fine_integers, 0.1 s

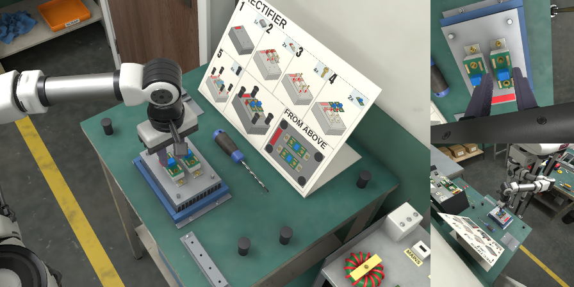R 553 261 119, 0 0 -100, -98 -21 0, 28. Base. Camera 429 -288 906, 23 55 -80, 93 -38 0
55258,26052,11869,-24467,19702,74,2773,0,0,0

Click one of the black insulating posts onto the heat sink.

56341,23130,12669,-24463,19712,100,2773,-9,-6,0
